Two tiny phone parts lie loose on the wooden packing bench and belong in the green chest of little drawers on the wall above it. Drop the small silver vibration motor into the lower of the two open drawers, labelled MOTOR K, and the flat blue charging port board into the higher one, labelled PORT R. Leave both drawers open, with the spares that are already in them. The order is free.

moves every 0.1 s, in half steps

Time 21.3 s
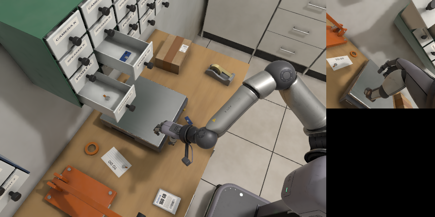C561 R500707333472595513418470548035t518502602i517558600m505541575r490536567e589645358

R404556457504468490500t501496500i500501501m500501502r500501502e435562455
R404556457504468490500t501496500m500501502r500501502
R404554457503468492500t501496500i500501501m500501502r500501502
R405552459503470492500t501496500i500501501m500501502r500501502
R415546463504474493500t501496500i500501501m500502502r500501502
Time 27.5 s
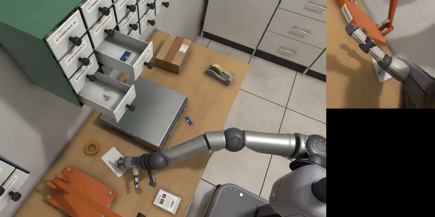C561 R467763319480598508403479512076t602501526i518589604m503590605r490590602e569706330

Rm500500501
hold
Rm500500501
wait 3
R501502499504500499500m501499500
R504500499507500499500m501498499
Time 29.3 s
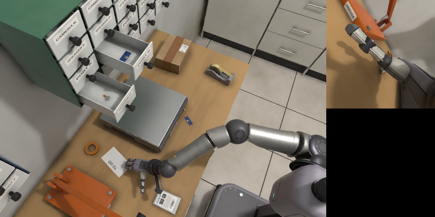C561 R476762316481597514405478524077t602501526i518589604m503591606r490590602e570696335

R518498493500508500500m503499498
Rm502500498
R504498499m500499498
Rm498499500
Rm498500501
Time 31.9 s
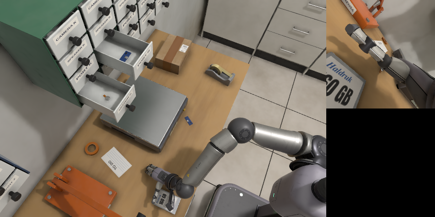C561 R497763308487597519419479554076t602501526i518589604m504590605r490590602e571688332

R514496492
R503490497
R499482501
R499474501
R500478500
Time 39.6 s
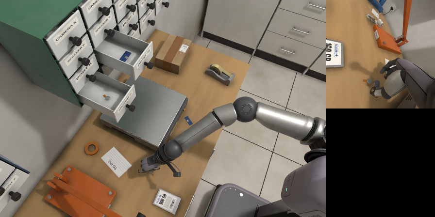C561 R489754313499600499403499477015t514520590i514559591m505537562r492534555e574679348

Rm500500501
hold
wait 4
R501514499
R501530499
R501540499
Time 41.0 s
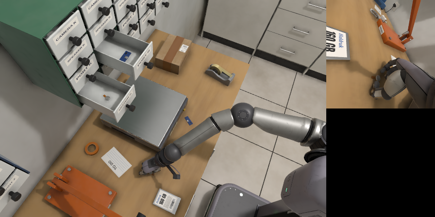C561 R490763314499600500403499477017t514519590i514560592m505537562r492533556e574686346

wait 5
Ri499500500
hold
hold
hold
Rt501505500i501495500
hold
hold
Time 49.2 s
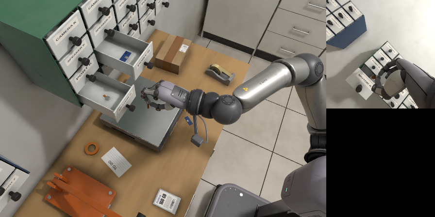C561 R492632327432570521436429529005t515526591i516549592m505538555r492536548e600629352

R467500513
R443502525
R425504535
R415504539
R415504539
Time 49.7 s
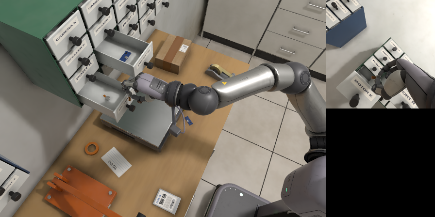C561 R477633334432571521435429529005t515526591i516549592m505538555r492536548e592633348

R424502534
R435502528
R446502523
R456502521
R466506517
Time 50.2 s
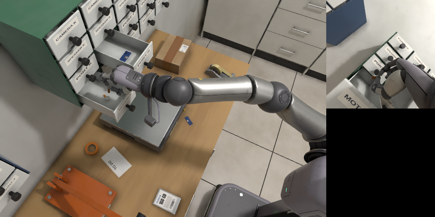C561 R464634341432571521435429529005t515526591i516549592m505538555r492536548e581642337

R476508513
R486506506
hold
hold
hold
hold
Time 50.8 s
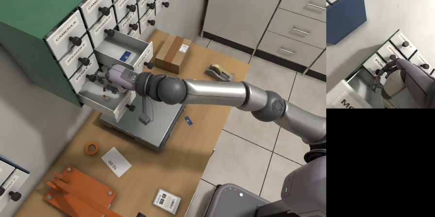C561 R461635342432570521436429529005t515526591i516549592m505538555r492536548e577646333

hold
R503498497500498500500t501503499i500498499
Rt499500500i500499500
Rt500498500i500502500
Rt500497500i500503500
Rt500495500i500505500
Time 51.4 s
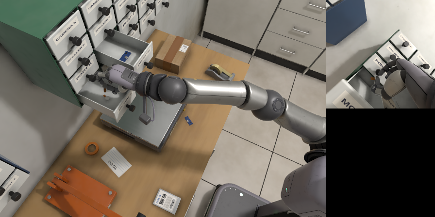C561 R461635342432570520435429528007t515525591i515550592m505538555r492536548e577646333

Rt500493501i499510500m500499503r500499503
Rt500495500i499508500m500500505r500498505
Rm500500505r500498505
Rt499500499m500500504r500499504
Rm500499503r500500503
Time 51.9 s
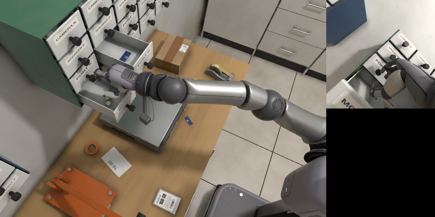C561 R461635342432570520435429528018t514519591i514560592m505537560r492534553e577646333

hold
hold
Rm500500501
hold
R507494496
R514486492
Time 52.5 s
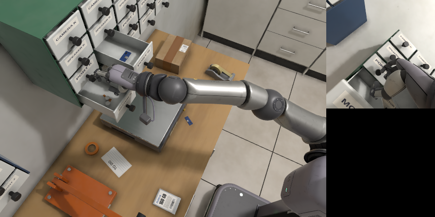C561 R461635342432570520435429528017t514519590i514560592m505536562r492534555e577646333

R525476486
R538472479e530466538
R554474472e542458551
R569482465e555454558
R588492461500498497500e569452564
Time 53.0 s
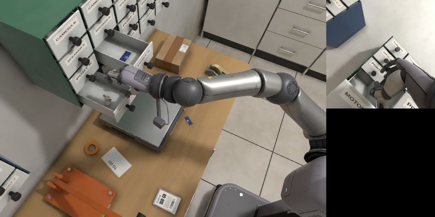C561 R472630337432570520436429528017t514519590i514560592m505536562r492534555e585638342

R606506459501494493500e579456568
R610528469506486486500
R603554488507478479500
R582576512507472470500
R556588531507468467500
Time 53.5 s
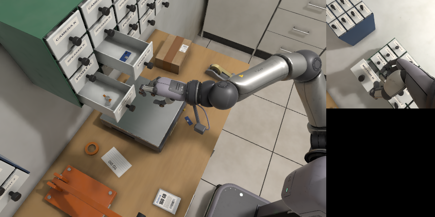C561 R494640334439578515424437516017t514519590i514560592m505536562r492534555e602632358

R535596544509466466500
R527600550509466466500e525546559
R527604552509468466500e521552555
R531608554510468467500e520554551
R535612552509468469500e521554547
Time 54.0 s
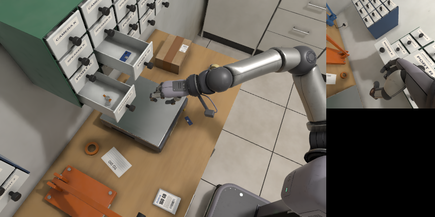C561 R501664346458590507409459491017t514519590i514560592m505536562r492534555e609642372

R538612552510468470500e520556542
R539612551509472472500e520556540
R542612551507474473500e521556535
R545612548507476476500e524554533
R549612547507478479500e525552528
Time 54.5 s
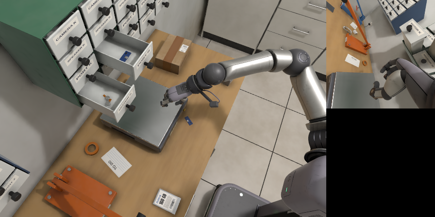C561 R511690358476597506407479470017t514519590i514560592m505536562r492534555e614654380

R551612545506480480500e528550526
R554612543506482483500e530550524
R555612541504484484500
R558610541504486487500
R559612540504488487500
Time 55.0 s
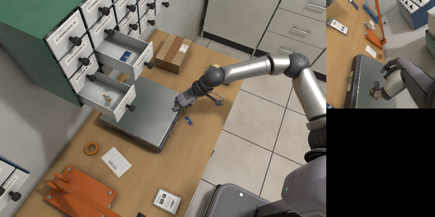C561 R523715368487599507410491457017t514519590i514560592m505536562r492534555e621665386

R558612535503490489500
R554616531503492492500
R547620527501494493500e525548509
R538618521503494494500
R527610516
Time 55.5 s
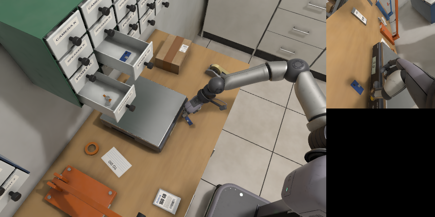C561 R534742375493599508412497452017t514519590i514560592m505536562r492534555e627675388

R516590507
R507568501
R503542497
R501520499
hold
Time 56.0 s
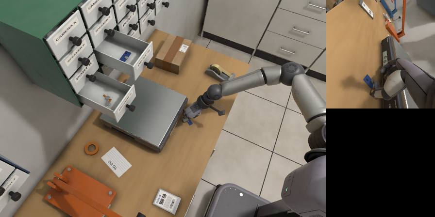C561 R536754376493599508413498452017t514519590i514560592m505536562r492534555e625680388

hold
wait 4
R500512497
R500528497
R500538497
R500538497
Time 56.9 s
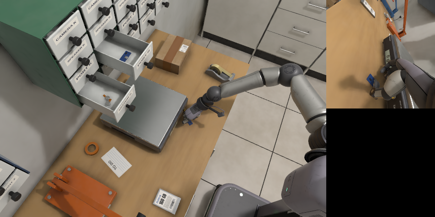C561 R536758376493599508413498451017t514519590i514560592m505536562r492534555e624681387

R501530499
R501524499
R500516497
R500510497
R500504497
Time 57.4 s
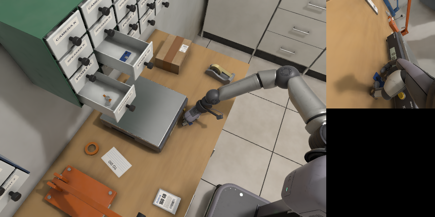C561 R536763376493599508413498451017t514519590i514560592m505536562r492534555e622684387

hold
Ri499500500
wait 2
Rt501505500i501495500
hold
Ri501495500
Ri500495500
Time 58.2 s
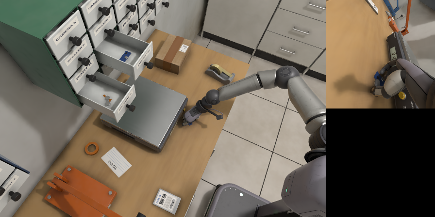C561 R536764376493599508413498452010t514523590i515555591m505536562r492534555e622684387

Rt500501500i500495500
Rt500502500i500495500
R501502499t500499499i500499499
R501502499t500502498i500498498m500500498r500500498
Rm500500497
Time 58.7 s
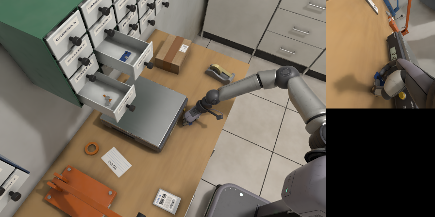C561 R536764376493599508413498452009t514523590i515552591m505536562r492534555e622684387

Rt500504499i500497499r500500497
Rm500500497
Rm500500497r500500498
R499500499i501496499r500500498
Rm500500497r500500498
R499496499
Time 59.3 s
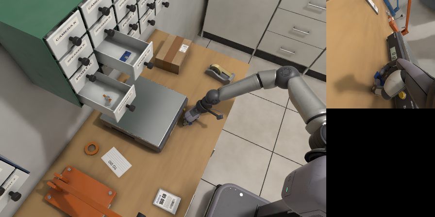C561 R536764376493599508413498452008t514524590i515553591m506537557r492534551e622684387

R500488497m500500498r500501498
R500480497
R500468497
R499458496
R497444497
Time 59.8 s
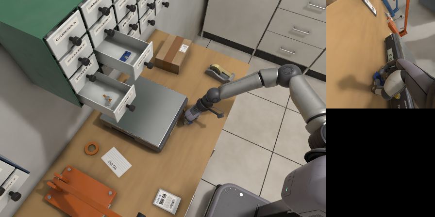C561 R536759376493599508413498452008t514524590i515553591m506537555r492535549e624682387

R494428494500502503500
R492408491499506507500
R486392483496512513500e527464504
R482380479496516518500e528464503
R476376476496518521500e530464501
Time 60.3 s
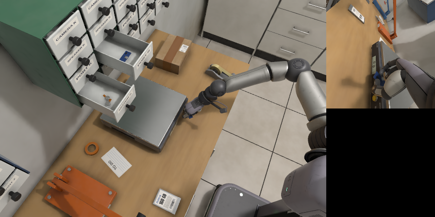C561 R533739374487599507410491457008t514524590i515553591m506537555r492535549e629674388

R473374473496520524500e525464500
R472376472494520525500
R472376472494522525500
R472376472493522524500
R473376470493522524500
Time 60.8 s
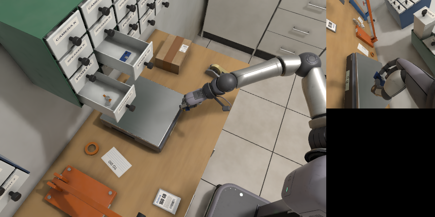C561 R526711368470595507408473472008t514524590i515553591m506537555r492535549e633665388

R473376470494520525500
R472376472494520525500e494476494
R472376472494522525500
R472378472496522524500
R473376470496522524500
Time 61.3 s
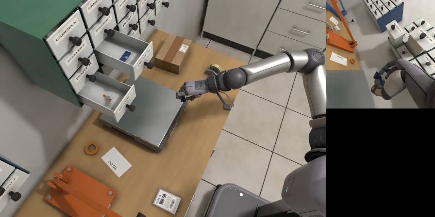C561 R520683362453588510412454489008t514524590i515553591m506537555r492535549e631659386

R472376472494522525500
R472376472494520525500
R472376472494520525500
R472376472496522524500e462462476
R472378469494522525500
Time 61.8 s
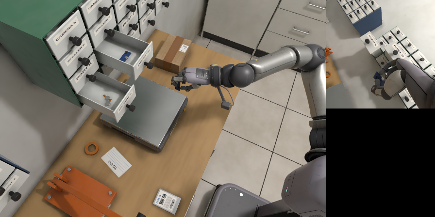C561 R513655357439578515421438505008t514524590i515553591m506537555r492535549e624650382

R472378469494522525500
R470378470494520525500t501503499i500496498m500501499r500501499
R466378474496520524500
R456382479496520524500
R441392489497520523500e436464445
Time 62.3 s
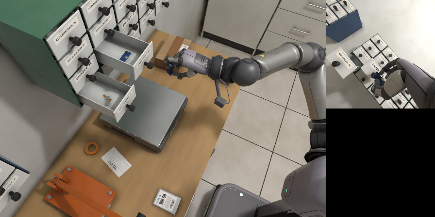C561 R505628352429567522436426520008t515524591i515552591m506537554r492536548e614639373

R422406501497518523500e425476439
R407428517497514517500e420488436
R397452532499510513500e418500432
R398476539e420510433
R407492542e422520433
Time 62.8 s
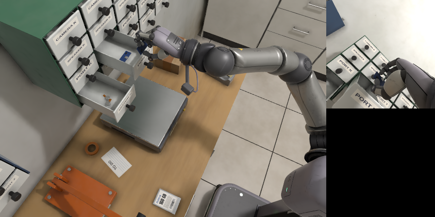C561 R485613356424559528448419527008t515524591i515552591m506538554r492536548e597636358

R419506538
R433514532
R446522525
R460526520
R472528514
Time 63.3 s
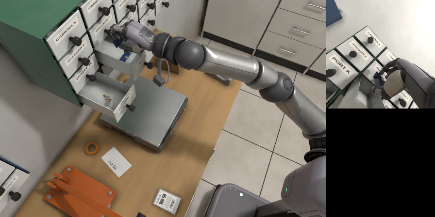C561 R470616364424559528448419527008t515524591i515552591m506538554r492536548e583642345

R479526510
R486518506500502503500
R493510501
hold
hold
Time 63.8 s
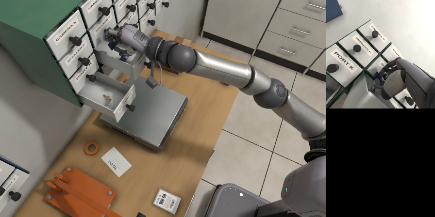C561 R466620365424558529449419528008t515524591i515552591m506538554r492536548e581645343

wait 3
R503496497
R503494497
hold
hold
R501498496
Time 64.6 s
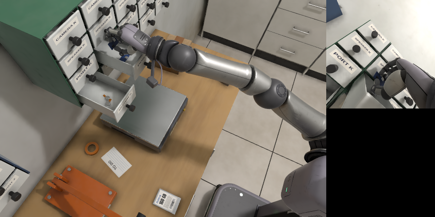C561 R467620365424558529449419528008t515524591i515552591m506538554r492536548e581645342

hold
Rt500502499i501497499
Rt500501500i500499500
Rt500499500i500501500
Rt500497500i500502500
Rt500496500i500504500
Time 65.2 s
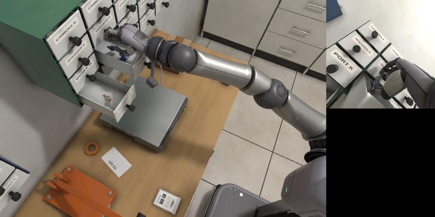C561 R467620365424558529449419528011t515522591i515554591m506538554r492536548e581645342

Rt499496500i499506500m500499503r500499503
Ri499505500m500499506r500499504
Rm500499506r500499505
Rm500500505r500499504
Ri500501500r500499504
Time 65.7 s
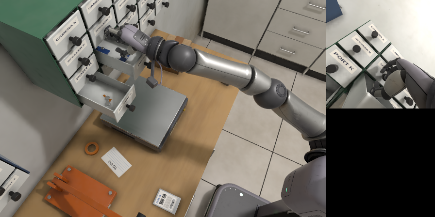C561 R467620365424558529449419528016t514519591i514559591m506536561r492534553e581645342

Rm500500502
R503496497
R504494496
R510488493
R517480489
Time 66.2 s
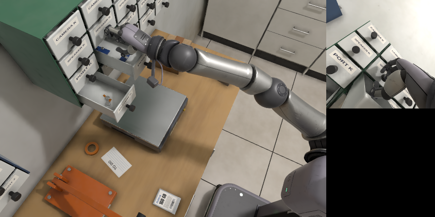C561 R467619365424558529449419528016t514519591i514560591m505536562r492534555e581644343

R528470483
R541464479
R555464470e548472551
R571470463
R589474454
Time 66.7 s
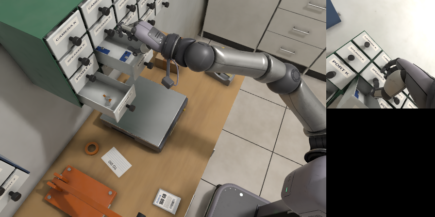C561 R478612359423557529449418528016t514519591i514560591m505536562r492534555e590639352

R605474447
R613476441e579472551
R613478438500498497500e573476540
R603480442e564480530
R588482449e552482519
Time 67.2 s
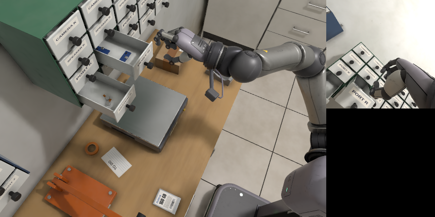C561 R502607348423558529449419528016t514519591i514560591m505536562r492534555e607632362

R565486461
R545490472
R524494482
hold
hold
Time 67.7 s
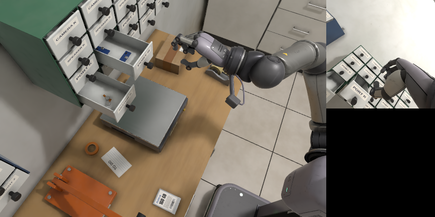C561 R510606343424558529448419527016t514519591i514560591m505536562r492534555e613630364

hold
hold
R500500497
hold
hold
